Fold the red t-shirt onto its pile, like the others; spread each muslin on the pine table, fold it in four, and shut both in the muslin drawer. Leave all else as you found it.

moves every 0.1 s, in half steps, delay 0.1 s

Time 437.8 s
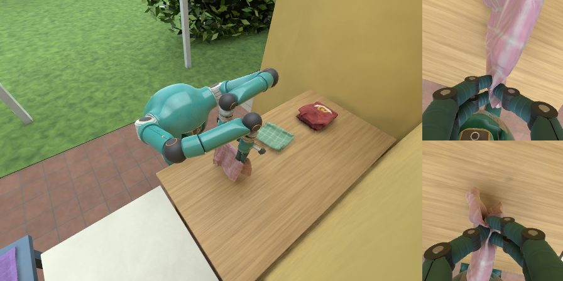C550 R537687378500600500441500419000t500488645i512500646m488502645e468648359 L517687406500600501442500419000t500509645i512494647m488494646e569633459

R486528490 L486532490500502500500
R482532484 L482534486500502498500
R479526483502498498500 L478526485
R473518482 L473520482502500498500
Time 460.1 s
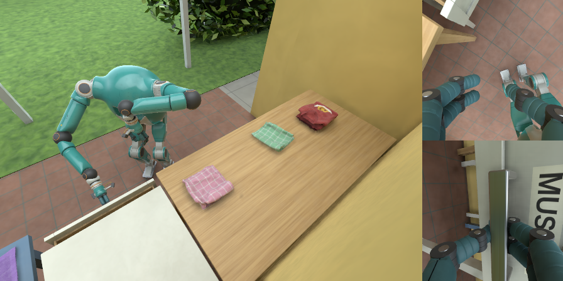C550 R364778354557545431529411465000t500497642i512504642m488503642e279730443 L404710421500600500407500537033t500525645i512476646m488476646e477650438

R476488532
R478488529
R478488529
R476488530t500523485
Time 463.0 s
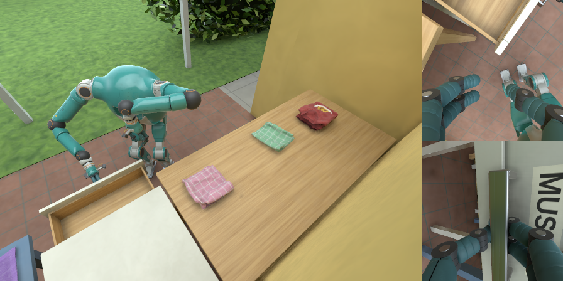C550 R341778385557545431529411466000t500498642i512503643m488503642e253734473 L404710421500600500407500537033t500525645i512476646m488476646e477650438

R491490511
R491492511
R491492511
R489490512
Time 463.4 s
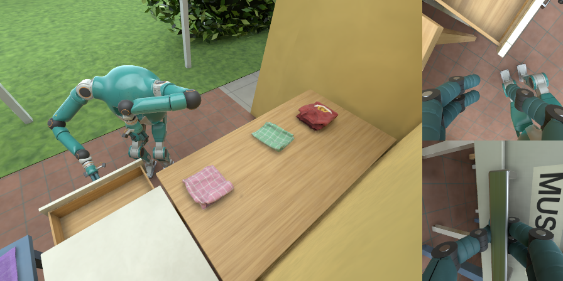C550 R339778387557545431528411466000t500498642i512503643m488503642e252734475 L404710421500600500407500537033t500525645i512476646m488476646e477650438

R489490512
R491492511
R491492511
R489492512
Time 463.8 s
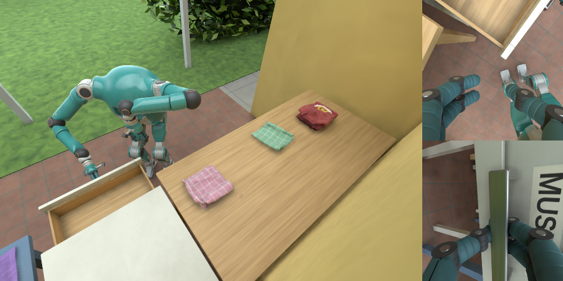C550 R338778389557545431528411466000t500498642i512503643m488503642e250734477 L404710421500600500407500537033t500525645i512476646m488476646e477650438

R489492512
R491492511
R491492511
R489492512
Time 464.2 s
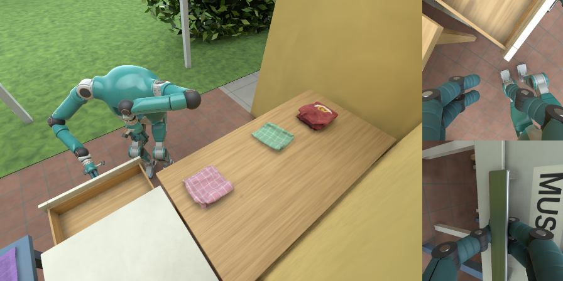C550 R336778390557545431528411466000t500498642i512503643m488503642e249733480 L404710421500600500407500537033t500525645i512476646m488476646e477650438

R489492512
R489492512
R491492511
R491492511
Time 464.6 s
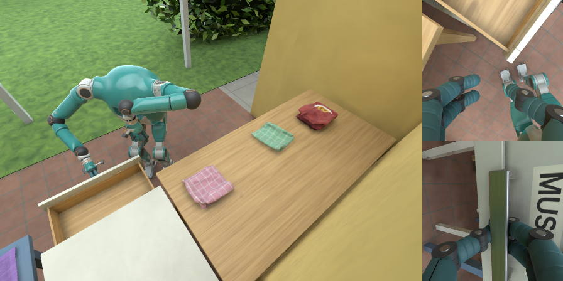C550 R335778393557545431528411466000t500498642i512503643m488503642e248733482 L404710421500600500407500537033t500525645i512476646m488476646e477650438

R489492512
R489492512
R489492512
R491492511
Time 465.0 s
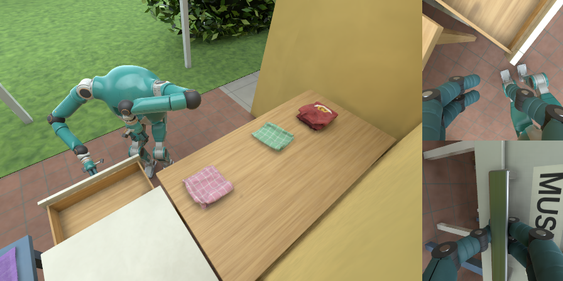C550 R333778395557545431528411466000t500498642i512503643m488503642e247732484 L404710421500600500407500537033t500525645i512476646m488476646e477650438

R491492511
R489492512
R489492512
R491492511
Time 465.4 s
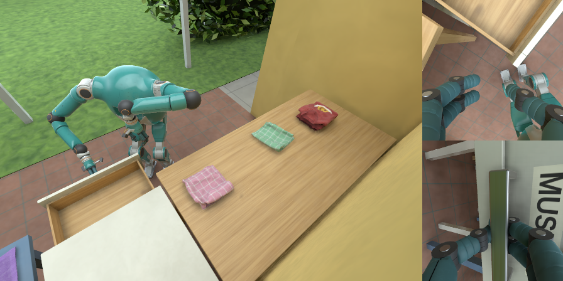C550 R332778397557545431528411466000t500498642i512503643m488503642e246732487 L404710421500600500407500537033t500525645i512476646m488476646e477650438

R491492511
R489492512
R489492512
R491492511
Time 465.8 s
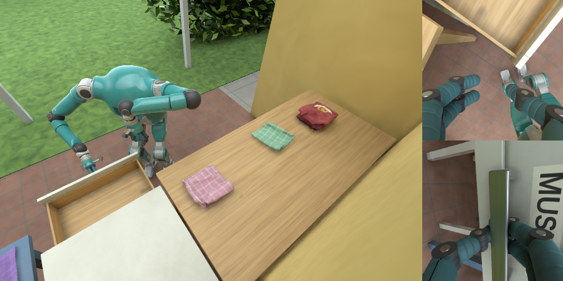C550 R330778399557545431528410466000t500498642i512503643m488503642e245731489 L404710421500600500407500537033t500525645i512476646m488476646e477650438

R491492511
R489492512
R489492512
R491492511
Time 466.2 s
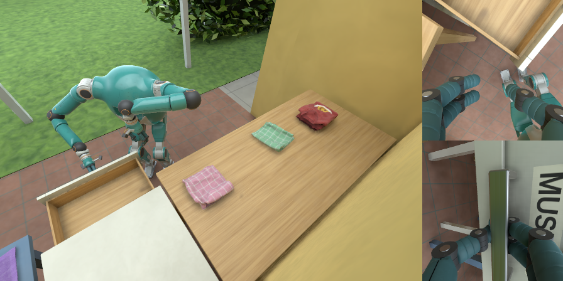C550 R329778401557545431528411466000t500498642i512503643m488503642e244731491 L404710421500600500407500537033t500525645i512476646m488476646e477650438

R491492511
R489492512
R489492512
R491494511
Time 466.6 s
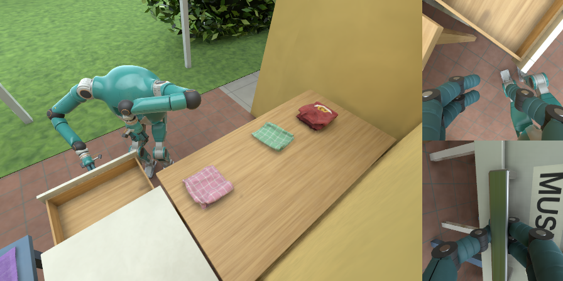C550 R327778403557545431528411466000t500498642i512503643m488503642e243730493 L404710421500600500407500537033t500525645i512476646m488476646e477650438

R491494511
R489492512
R490492514
R491494509
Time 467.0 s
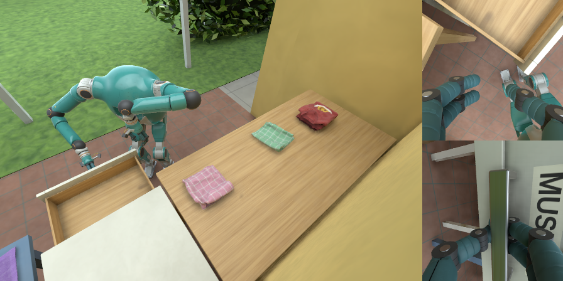C550 R326778405557545431528411466000t500498642i512503643m488503642e242729496 L404710421500600500407500537033t500525645i512476646m488476646e477650438

hold
hold
R500500500500500500500
hold
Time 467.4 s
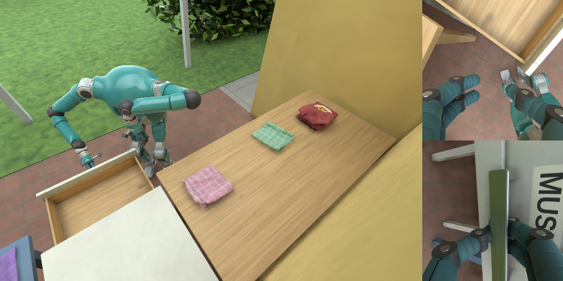C550 R325778405557544431528410466000t500498642i512503643m488503642e242729497 L404710421500600500407500537033t500525645i512476646m488476646e477650438

hold
hold
R500500500
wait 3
Rt500520486i500486493m500487493
R498496502t500509494i500494497m500495497
R497492505t500498499i500502500m500502500
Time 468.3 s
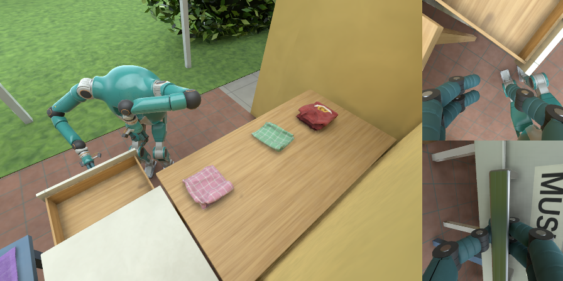C550 R325778405557545431528411466000t500499642i512503643m488503642e242729496 L404710422500600500407500537033t500525645i512476646m488476646e477650438

R497490505498498500500t500497499i500503500m500503500
Rt500497499i500504500m500504500
Rt500497499i500505501m500505501
Rt500490501i500511502m500511502
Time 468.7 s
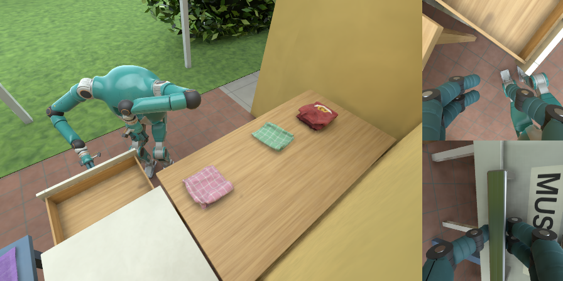C550 R325777406558544431529410466000t500493642i512507643m488506643e242728497 L404710422500600500407500537033t500525645i512476646m488476646e477650438

R500498500t500478502i500520503m500520503
Rt500475502i500520502m500520503
Rt500484502i500514502m500515502
Rt500494501i500507501
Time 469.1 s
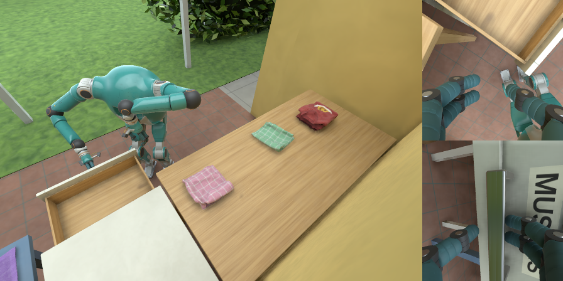C550 R325777406558544431529410466037t500470645i512525646m488523645e241728497 L404710422500600500407500537033t500525645i512476646m488476646e477650438

Ri500505501m500508502
Rt500501500m500508501
Ri500505500m500509501
R502496498i500505501m500509502
Ri500506501m500510502e505508505
R502496498
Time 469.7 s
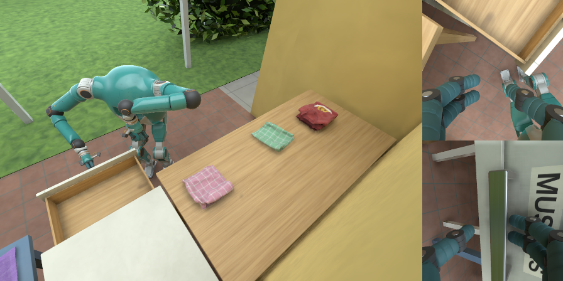C550 R325777406558544431529410466043t500468645i512529646m488527646e241728497 L404710422500600500407500537033t500525645i512476646m488476646e477650438

Rm500510502
R504494497
hold
R502494498m500510501
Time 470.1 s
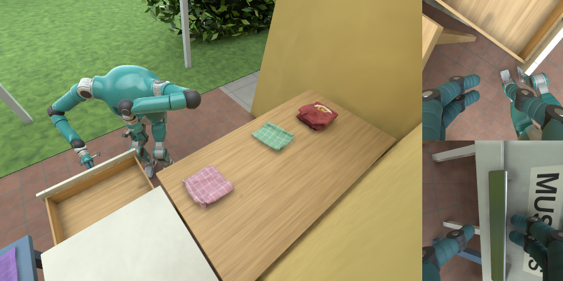C550 R324776406557544431529410466045t500468645i512531647m488529646e242729498 L404710422500600500407500537033t500525645i512476646m488476646e477650438

hold
hold
R502496498i500501500
hold
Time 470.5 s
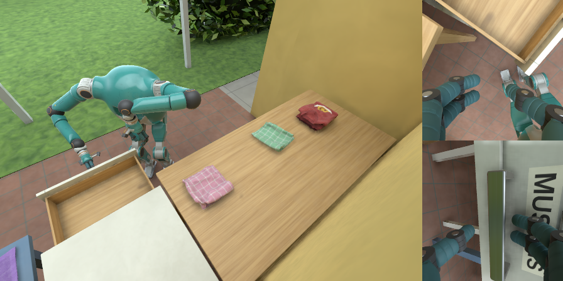C550 R324776407558544431529410466046t500468645i512533647m488531646e241728499 L404710422500600500407500537033t500525645i512476646m488476646e477650438

Ri500499500
Ri500498500
hold
Ri500498500m500507502
Lt500502500i500498500m500498500
R490488516 L496500499t500506500i500493500m500494500
R470476543 L487500496
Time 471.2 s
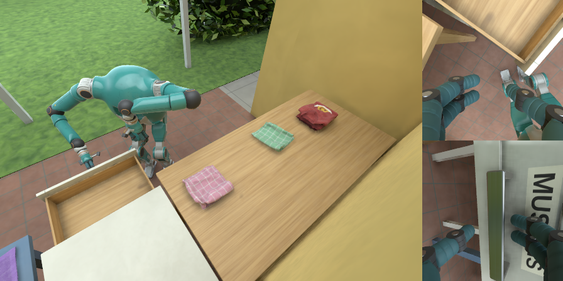C550 R324775407558544431529410466046t500468645i512531647m488533647e241728499 L404710422500600500407500537035t500526645i512475646m488475646e477650438

R463464541506504499500m500499499e476456546 L479500495500496502500
R474450520516510498500m500494499e478456519 L475500495500492500500
R486436498524514499500m500494499 L477502493500488500500
R489426491528516500500m500496499 L474504489500486500500
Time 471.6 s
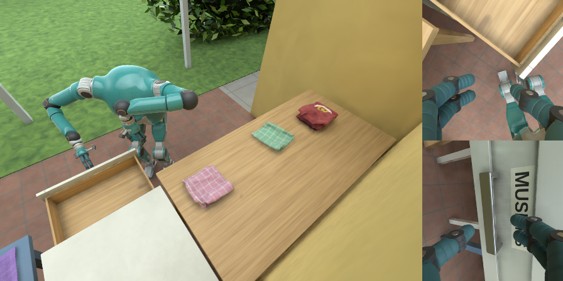C550 R318766413555549432526413458047t500468645i512531647m488534647e237720506 L400710420500600500406500534045t500531645i512469646m488470646e473650436

R488422489528518500500 L472504490500486500500
R488422489528518498500 L471504492500486500500
R490428489528520498500 L471502492500486502500
R492440489526522498500 L473502492500488502500
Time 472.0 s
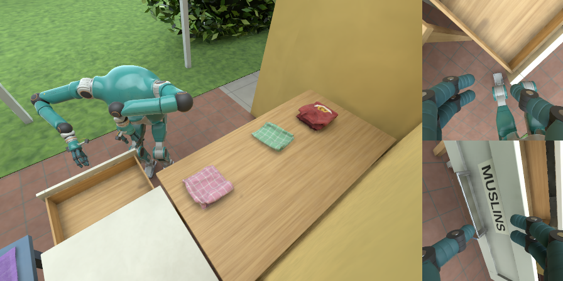C550 R315750411546563438519424438045t500468645i512531647m488531647e232704497 L394711418500600500403500523045t500531645i512469646m488470646e467649432

R494448485524522497500 L471504492500490500500
R493452481522524495500 L469504492500490500500
R495456477522526495500 L471504492500490500500
R498458474522526497500 L471504494500492500500
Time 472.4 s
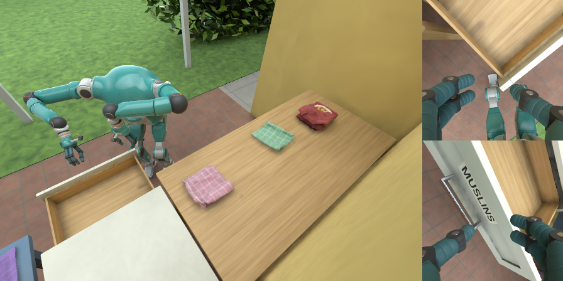C550 R313739408537573442505437423045t500468645i512531647m488531646e232696488 L387711416500600500401500515045t500531645i512469646m488470646e461649429

R502458471522526497500 L471504492500492500500e471492492
R504460467522526497500 L469502492500492500500
R505464467522526497500 L469502492500492500500
R507464465522526497500 L469504494500490500500
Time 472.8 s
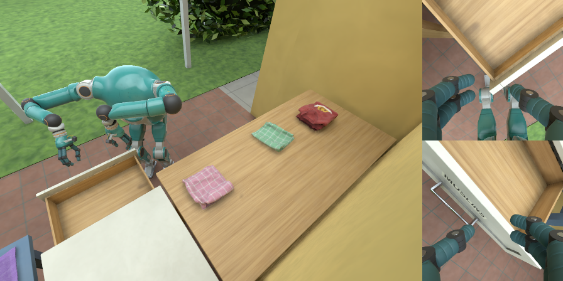C550 R313731401528582449488450414045t500468645i512531647m488531646e236697475 L381712415500600501400500509045t500531645i512469646m488470646e455648427

R509468464522526497500 L469504492500490500500
R509472464522526497500 L467502493500492502500
R511474466522526495500 L467502493500492502500
R513478466522526495500e540484440 L467504493500490500500
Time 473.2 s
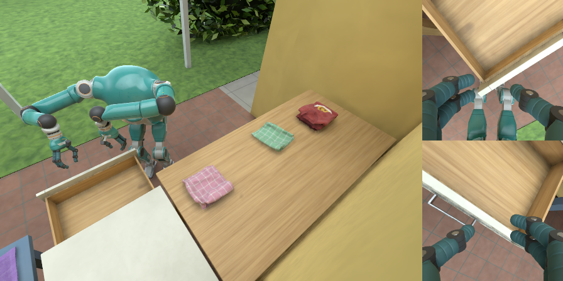C550 R315724394520589459470466411045t500468645i512531647m488531646e244698459 L374713413500600501400500502045t500531645i512469646m488470646e448648424

R516482468520528497500 L464504491498490500500
R516484470518530499500 L464504491498490500500
R520486471516530500500 L464504491500488500500
R522486471514530500500 L462502491500488500500
